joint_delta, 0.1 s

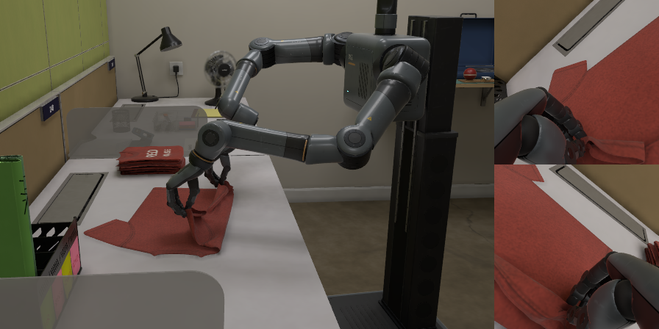R joints 82 39 -96 87 -123 62 -88, 561 -37 798, -12 3 -99, 96 -23 -12, 0, tips 18 44 121, 25 59 125, 6 58 124, -13 53 121. L joints 37 34 -26 77 40 -69 11, 688 253 825, -13 3 -99, -96 23 13, 0, tips 18 -47 120, 25 -60 125, 6 -56 124, -13 -51 121. Torso joints 633. Base. Camera 780 1629 1364, -17 -94 -29, -98 18 0

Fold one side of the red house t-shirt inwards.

R498500502491510496488500t504528484i498479491m500490495r500500500 L511493493480498505497500t504476487i498523490m500510495r500500500
